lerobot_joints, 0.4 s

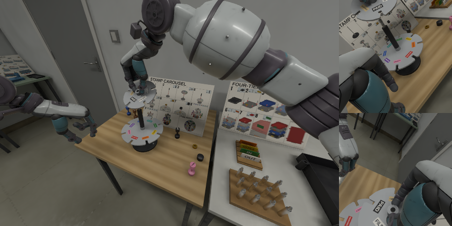R joints 128 4 -67 94 86 -76 12, 601 312 320, -1 0 -100, 19 98 0, 6, tips 22 39 153, 24 75 155, 9 56 78. L joints 99 122 -66 137 111 -45 -11, 419 462 169, -3 -6 -100, -91 41 0, 14, tips 22 -34 153, 23 -82 155, 9 -54 93. Torso joints 292. Base. Head 22 35. Camera 256 34 499, 76 31 -57, 38 -92 0
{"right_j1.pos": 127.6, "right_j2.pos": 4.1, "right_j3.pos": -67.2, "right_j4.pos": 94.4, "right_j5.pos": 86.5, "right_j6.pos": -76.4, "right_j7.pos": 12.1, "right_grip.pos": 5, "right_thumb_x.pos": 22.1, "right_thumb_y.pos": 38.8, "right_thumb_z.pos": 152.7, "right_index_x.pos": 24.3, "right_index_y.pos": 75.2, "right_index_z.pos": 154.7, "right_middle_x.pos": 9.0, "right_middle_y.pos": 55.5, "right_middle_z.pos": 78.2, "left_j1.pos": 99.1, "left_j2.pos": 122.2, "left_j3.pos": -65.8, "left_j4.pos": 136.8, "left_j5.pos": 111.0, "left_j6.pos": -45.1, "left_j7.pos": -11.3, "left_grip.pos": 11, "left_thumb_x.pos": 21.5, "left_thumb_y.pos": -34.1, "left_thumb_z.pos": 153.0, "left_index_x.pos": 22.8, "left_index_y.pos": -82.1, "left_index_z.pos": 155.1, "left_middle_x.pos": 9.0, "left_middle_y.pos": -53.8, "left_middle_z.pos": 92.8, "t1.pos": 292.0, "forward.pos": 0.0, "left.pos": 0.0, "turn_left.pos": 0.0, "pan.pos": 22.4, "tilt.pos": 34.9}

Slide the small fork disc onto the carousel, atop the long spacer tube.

{"right_j1.pos": 124.6, "right_j2.pos": 2.4, "right_j3.pos": -67.1, "right_j4.pos": 91.5, "right_j5.pos": 88.8, "right_j6.pos": -75.5, "right_j7.pos": 2.1, "right_grip.pos": 0, "right_thumb_x.pos": 24.2, "right_thumb_y.pos": 61.4, "right_thumb_z.pos": 145.2, "right_index_x.pos": 27.7, "right_index_y.pos": 53.3, "right_index_z.pos": 146.6, "right_middle_x.pos": 9.0, "right_middle_y.pos": 55.3, "right_middle_z.pos": 78.5, "left_j1.pos": 99.1, "left_j2.pos": 122.3, "left_j3.pos": -65.8, "left_j4.pos": 136.9, "left_j5.pos": 111.0, "left_j6.pos": -45.0, "left_j7.pos": -11.4, "left_grip.pos": 12, "left_thumb_x.pos": 21.7, "left_thumb_y.pos": -33.8, "left_thumb_z.pos": 153.1, "left_index_x.pos": 22.6, "left_index_y.pos": -82.0, "left_index_z.pos": 155.0, "left_middle_x.pos": 8.9, "left_middle_y.pos": -53.8, "left_middle_z.pos": 92.9, "t1.pos": 292.0, "forward.pos": 0.0, "left.pos": 0.0, "turn_left.pos": 0.0, "pan.pos": 22.4, "tilt.pos": 34.9}
